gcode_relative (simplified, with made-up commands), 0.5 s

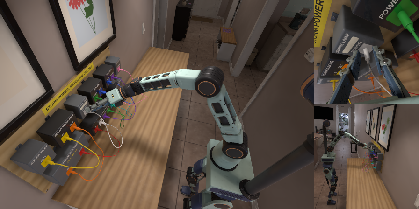R 767 6 371, 79 42 -44, -1 -71 -70, 30. Base. Camera 342 470 992, 12 -69 -71, -97 -24 7

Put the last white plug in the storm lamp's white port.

G91 G1 X-93.2 Y-6.3 Z9.5 A-3.0 B-3.0 C5.5 S30.4
M100 (base) -0.3 0.0 0.0
